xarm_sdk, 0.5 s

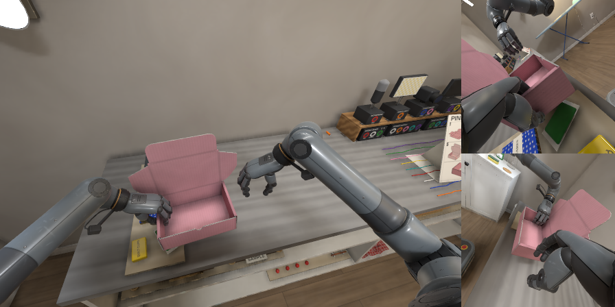R 471 -211 1001, -1 1 -100, 36 93 0, 39, tips 16 19 124, 26 75 125, 6 75 125, -15 75 121. L 525 94 892, -1 -19 -98, 6 98 -19, 4, tips 17 -38 122, 25 -59 125, 6 -58 124, -14 -58 121. Base. Camera 131 -25 1475, 73 -22 -65, -29 -96 0
right.set_servo_cartesian([471.5, -210.7, 1001.4, 179.9, -0.9, 158.8])
right.set_gripper_position(348)
right.move_thumb(16.4, 18.9, 123.6)
right.move_index(26.1, 74.8, 125.2)
right.move_middle(5.6, 74.6, 124.7)
right.move_ring(-15.1, 75.1, 120.7)
left.set_servo_cartesian([524.8, 93.5, 892.4, -168.9, 0.2, 176.6])
left.set_gripper_position(33)
left.move_thumb(16.6, -38.0, 122.5)
left.move_index(24.5, -58.7, 124.6)
left.move_middle(5.6, -57.8, 123.6)
left.move_ring(-13.6, -58.0, 120.7)
base.move(0.0, 0.0, 0.0)

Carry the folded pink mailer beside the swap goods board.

right.set_servo_cartesian([471.5, -210.2, 1001.9, 180.0, -0.9, 158.8])
right.set_gripper_position(349)
right.move_thumb(16.5, 18.7, 123.6)
right.move_index(25.8, 74.9, 125.2)
right.move_middle(5.6, 74.3, 124.6)
right.move_ring(-14.9, 74.3, 120.7)
left.set_servo_cartesian([524.1, 95.0, 892.8, -168.7, 0.3, 176.7])
left.set_gripper_position(0)
left.move_thumb(18.0, -54.0, 116.5)
left.move_index(23.6, -45.8, 119.6)
left.move_middle(5.6, -48.0, 118.0)
left.move_ring(-13.7, -56.9, 120.4)
base.move(25.8, -2.5, -11.3)
